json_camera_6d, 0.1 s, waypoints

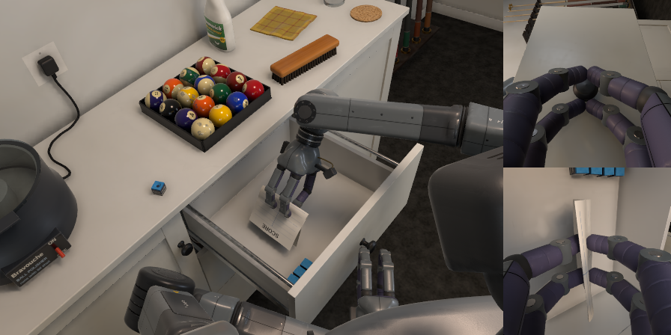R 77 98 1034, -29 88 38, -61 13 -78, 0, tips 22 -10 173, 22 8 172, -22 9 173, -22 -9 172. L 274 202 947, 14 -76 64, 10 65 75, 0, tips 22 8 175, 22 -9 176, -22 -10 176, -22 8 176. Camera 952, -10 -65 -75
{"right": {"position": [0.077, 0.098, 1.034], "rotation": [0.736, 0.458, -0.498, -0.610, 0.132, -0.781], "gripper": 0.000, "thumb": [0.022, -0.010, 0.173], "index": [0.022, 0.008, 0.172], "middle": [-0.022, 0.009, 0.173], "ring": [-0.022, -0.009, 0.172]}, "left": {"position": [0.274, 0.202, 0.947], "rotation": [0.985, 0.040, -0.165, 0.099, 0.653, 0.751], "gripper": 0.000, "thumb": [0.022, 0.008, 0.175], "index": [0.022, -0.009, 0.176], "middle": [-0.022, -0.010, 0.176], "ring": [-0.022, 0.008, 0.176]}}

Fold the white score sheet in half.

{"right": {"position": [0.076, 0.106, 1.034], "rotation": [0.737, 0.458, -0.497, -0.592, 0.082, -0.802], "gripper": 0.000, "thumb": [0.022, 0.013, 0.161], "index": [0.022, -0.022, 0.155], "middle": [-0.022, -0.023, 0.154], "ring": [-0.022, 0.022, 0.155]}, "left": {"position": [0.283, 0.198, 0.948], "rotation": [0.981, 0.063, -0.182, 0.098, 0.651, 0.753], "gripper": 0.000, "thumb": [0.022, 0.006, 0.174], "index": [0.022, -0.005, 0.175], "middle": [-0.022, -0.003, 0.174], "ring": [-0.022, 0.001, 0.174]}}
